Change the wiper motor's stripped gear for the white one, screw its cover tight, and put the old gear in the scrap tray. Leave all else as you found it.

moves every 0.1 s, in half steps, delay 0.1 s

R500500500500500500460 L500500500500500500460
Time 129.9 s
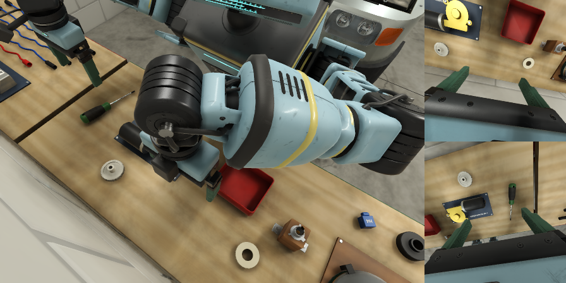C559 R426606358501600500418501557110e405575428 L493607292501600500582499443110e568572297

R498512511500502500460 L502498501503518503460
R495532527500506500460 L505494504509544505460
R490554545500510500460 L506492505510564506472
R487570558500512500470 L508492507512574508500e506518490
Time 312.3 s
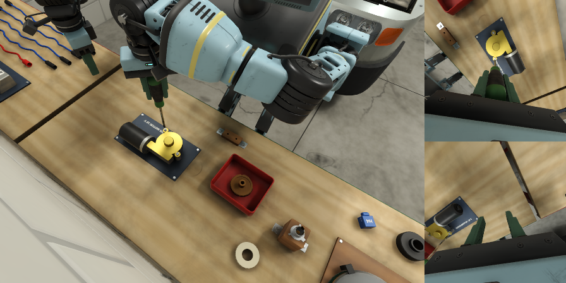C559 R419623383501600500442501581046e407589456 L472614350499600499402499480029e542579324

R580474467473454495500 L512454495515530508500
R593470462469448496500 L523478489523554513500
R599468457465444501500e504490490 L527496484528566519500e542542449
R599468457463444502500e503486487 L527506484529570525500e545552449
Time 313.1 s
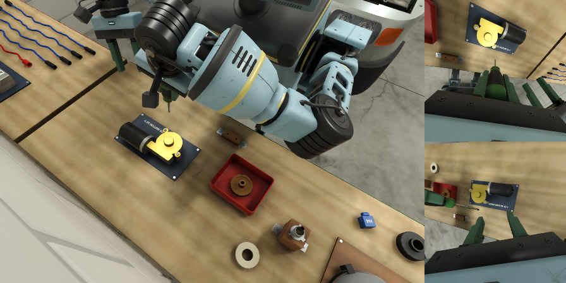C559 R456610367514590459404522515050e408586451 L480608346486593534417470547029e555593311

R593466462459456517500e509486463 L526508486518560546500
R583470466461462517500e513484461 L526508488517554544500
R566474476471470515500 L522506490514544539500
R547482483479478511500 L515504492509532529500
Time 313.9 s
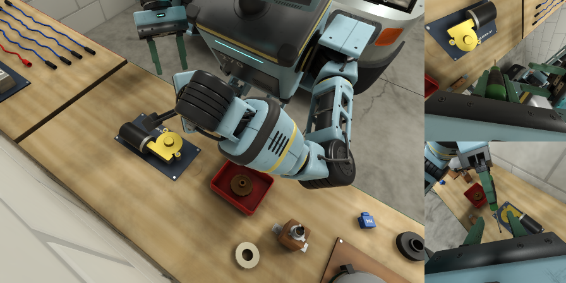C559 R483600357524571434406500466050e411581439 L488610342476574563479433571029e565613304

hold
R508516485
R515530471
R518538465500500503500 L501500498
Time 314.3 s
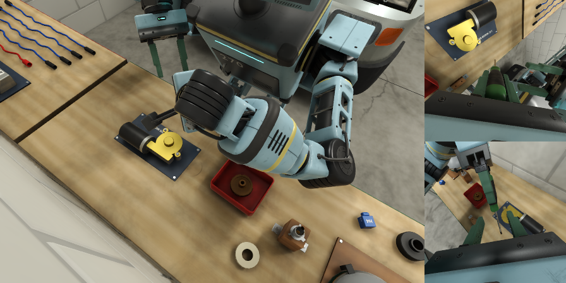C559 R484603355524572434406501466050e411582438 L488610342476574563479433571029e565613304

R516538464
R513538464
R512536468e508508470
R508528475e506506478
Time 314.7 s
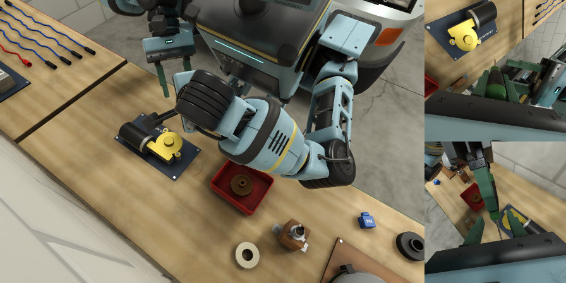C559 R487611347523572434406500467050e413584429 L488610342476574563479433571029e565613304

R506518481e503506484
R504510490e502502491
hold
hold
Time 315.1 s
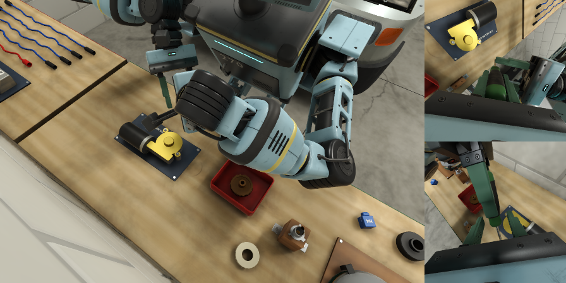C559 R489615343523572434406500467050e414585425 L488610342476574563479433571029e565613304

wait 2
R500500500500500500460
R500500500500500500460
R500500500500500500460
R500500500500500500466
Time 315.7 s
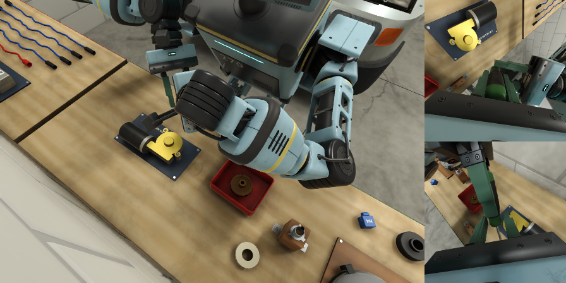C559 R489615343523572434406500467028e414585425 L488610342476574563479433571029e565613304

hold
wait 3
L500500500500502500529
hold
hold
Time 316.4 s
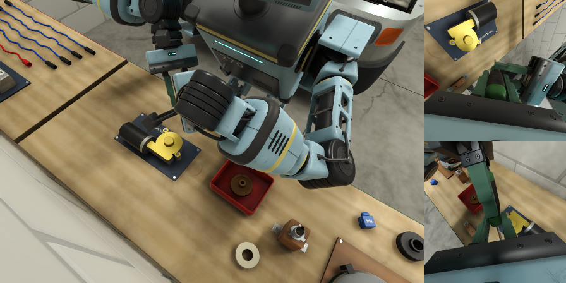C559 R489615343523572434406500467026e414585425 L488610342476574563479433571037e565613304

hold
hold
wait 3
L505488491
L511468475
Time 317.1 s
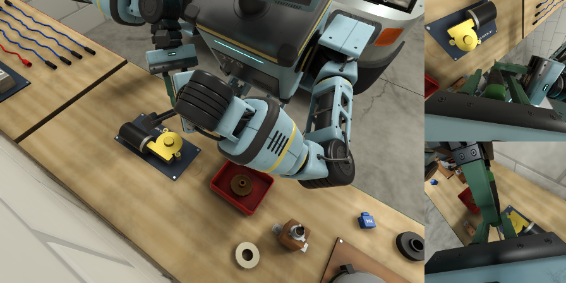C559 R489615343523572434406500467026e414585425 L488610342476574563479433571058e565613304

L517450459
L520442451
R485504508505506497500 L517446454
R457512521518516492500 L515458465e506468502
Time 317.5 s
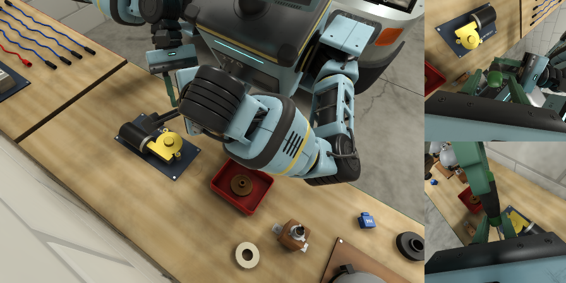C559 R489615343523572434406500467026e414585425 L491600334476574563479433571058e566607304

R427522534528524487500 L509474478e502476501
R405528544534532485500 L504488490e504492501
R394532551540540485500 L500500497501500498500
R393528552540542488500
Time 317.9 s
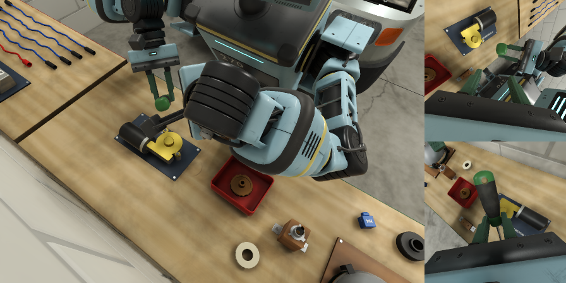C559 R474619350519581445402513484026e410588435 L493594329476574563479433571058e566603305

R391532554540544490500
R391530554541546493500e492506546
R391528554538546496500e495504539
R390526552535548499500e497504534
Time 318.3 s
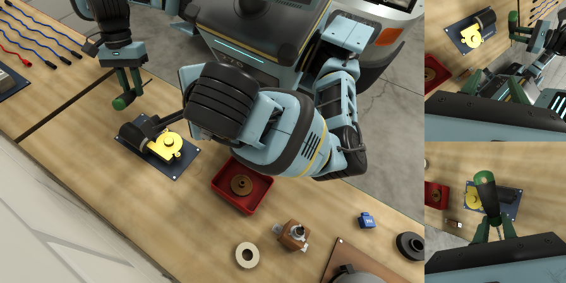C559 R448626363511595469406520526026e407591448 L493594329476574563479432571058e566603305

R390528552536548502500e496506529
R394532551533548505500e497510519
R408546544529542507500e497514513
R430566534522530506500e496516510
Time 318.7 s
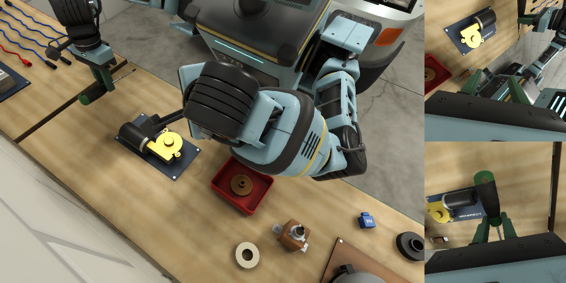C559 R427632373504599489419510557026e406593453 L493594329476574563479433571058e566603305

R457578521514518505500e495524506
R481584510507510504500e494530500
R493582502e494532500
R500574500e496526502
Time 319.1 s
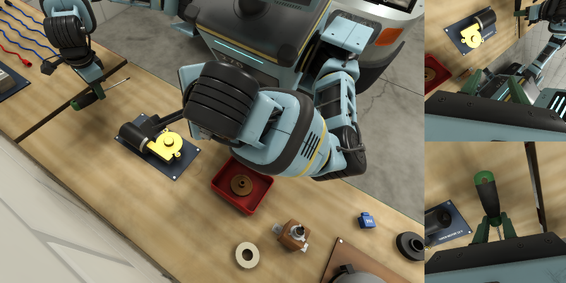C559 R417648378500600500429500570026e405598454 L493594329476574563479433571058e566603305

R500560500
R500540500
R500522500
R501508498
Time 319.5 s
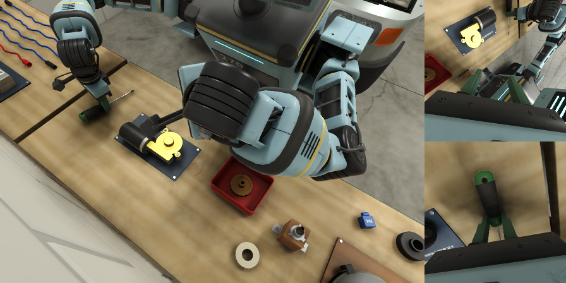C559 R417662378500600500429500571026e404603454 L493594329476574563479433571058e566603305

hold
hold
hold
R498500499
hold
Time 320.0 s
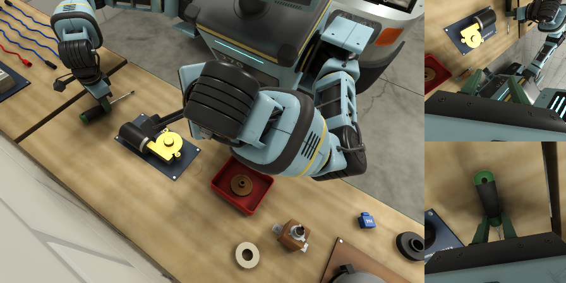C559 R417662378500600500429500571026e404603454 L494594329476574563479433571058e566603305

hold
hold
R500500500500500500524
hold
hold
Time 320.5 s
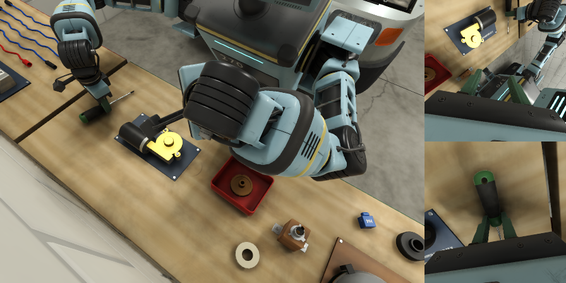C559 R417662378500600500429500571030e404603454 L494594329476574563479433571058e566603305

hold
hold
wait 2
R503480503
R507452504
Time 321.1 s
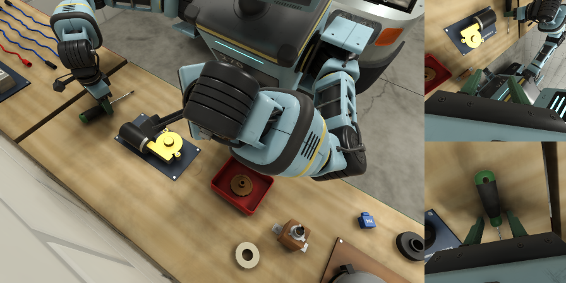C559 R417662378500600500429500571050e404603454 L493594329476574563479433571058e566603305

R508428507
R508414507
R508410507
R508414507500500500500e507464501
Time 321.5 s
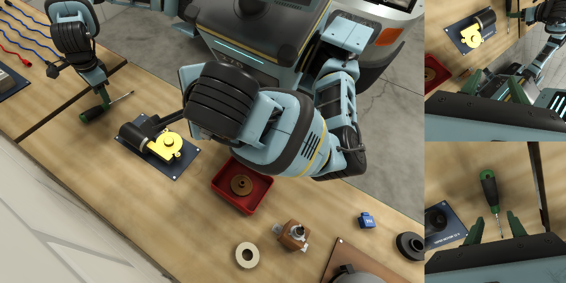C559 R418648379500600500429500571050e405599455 L493594329476574563479433571058e566603305

R506428505e507466501
R505444504
R503468503
hold
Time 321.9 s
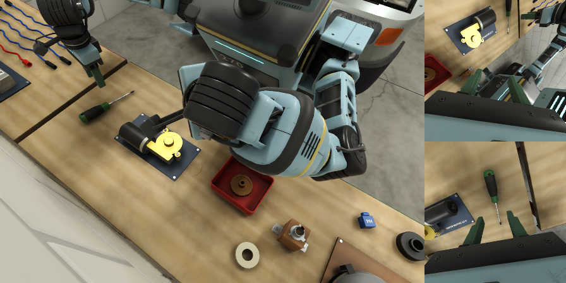C559 R420632380500600500429500570050e406592455 L494594329476574563479433571058e566603305

hold
hold
hold
hold
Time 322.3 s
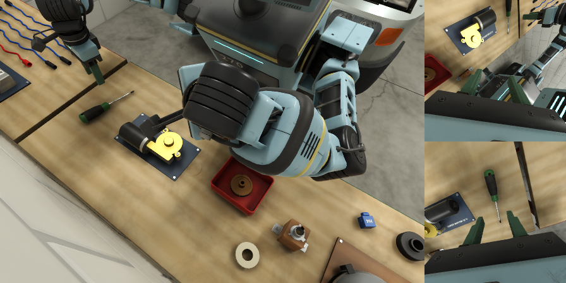C559 R420630380500600500429500570050e406592455 L493594329476574563479433571058e566603305

hold
hold
hold
hold
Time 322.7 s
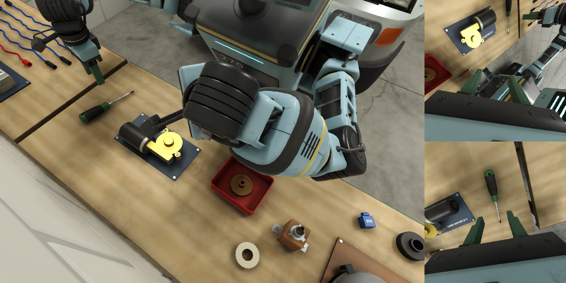C559 R420630380500600500429500570050e406592455 L493594329476574563479433571058e566603305

done
